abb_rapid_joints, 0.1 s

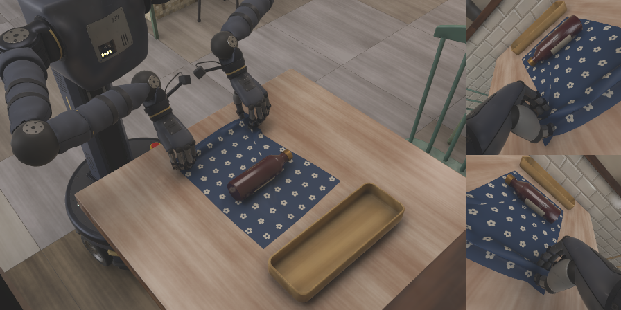R joints 89 32 -101 128 -135 92 -73, 456 -80 776, 2 0 -100, 99 -16 2, 14, tips 15 30 125, 21 59 126, 4 59 125, -13 57 122, -27 59 109. L joints 84 49 -95 126 44 -72 76, 490 134 776, 2 0 -100, -99 16 -2, 24, tips 15 -21 125, 21 -61 126, 4 -60 125, -12 -61 122, -28 -65 109. Torso joints 527. Base. Camera 1168 -640 1730, -48 49 -73, 75 66 -5
T_ROB_R: MoveAbsJ [88.9,32.2,-101.1,127.7,-134.7,92.4,-72.5], vmax, fine, tool0;
T_ROB_R: g_MoveTo 14.1;
T_ROB_R: Set_thumb [15.2,30.0,124.8];
T_ROB_R: Set_index [20.9,58.8,125.6];
T_ROB_R: Set_middle [4.0,59.5,125.3];
T_ROB_R: Set_ring [-12.9,56.6,121.6];
T_ROB_R: Set_little [-27.2,59.1,109.2];
T_ROB_L: MoveAbsJ [83.8,49.3,-95.0,126.0,44.2,-72.4,75.9], vmax, fine, tool0;
T_ROB_L: g_MoveTo 24.4;
T_ROB_L: Set_thumb [15.1,-21.1,124.7];
T_ROB_L: Set_index [21.0,-60.5,126.5];
T_ROB_L: Set_middle [4.3,-60.5,125.3];
T_ROB_L: Set_ring [-12.3,-60.6,121.7];
T_ROB_L: Set_little [-27.6,-65.4,109.4];
Set_torso [527.3];
Set_base [0.0,0.0,0.0];

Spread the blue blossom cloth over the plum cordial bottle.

T_ROB_R: MoveAbsJ [88.8,32.1,-101.1,127.7,-134.8,92.4,-72.5], vmax, fine, tool0;
T_ROB_R: g_MoveTo 4.2;
T_ROB_R: Set_thumb [15.2,36.0,124.8];
T_ROB_R: Set_index [20.9,52.7,125.6];
T_ROB_R: Set_middle [4.0,54.5,125.3];
T_ROB_R: Set_ring [-12.8,51.6,121.6];
T_ROB_R: Set_little [-27.2,54.1,109.2];
T_ROB_L: MoveAbsJ [83.7,49.4,-95.1,126.0,44.1,-72.4,75.8], vmax, fine, tool0;
T_ROB_L: g_MoveTo 12.4;
T_ROB_L: Set_thumb [15.2,-28.1,124.7];
T_ROB_L: Set_index [21.0,-51.9,125.4];
T_ROB_L: Set_middle [4.3,-55.5,125.2];
T_ROB_L: Set_ring [-12.3,-55.6,121.7];
T_ROB_L: Set_little [-27.6,-59.4,109.4];
Set_base [-0.1,0.0,0.0];
